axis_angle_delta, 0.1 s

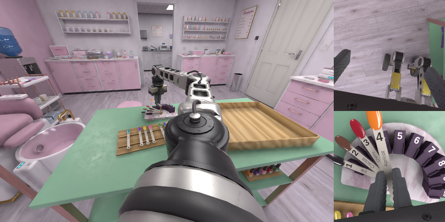R 289 -720 93, 8 -6 -99, -63 -78 0, 11. L 439 260 354, 0 0 -100, 0 -100 0, 110. Base. Head -76 31. Camera 62 -87 429, 21 -83 -52, -97 -25 0

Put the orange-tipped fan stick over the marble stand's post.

right position: 0.0 0.0 -0.2; gripper: 0.0
base: 0.0 0.0 0.0
head: 0.2 0.0
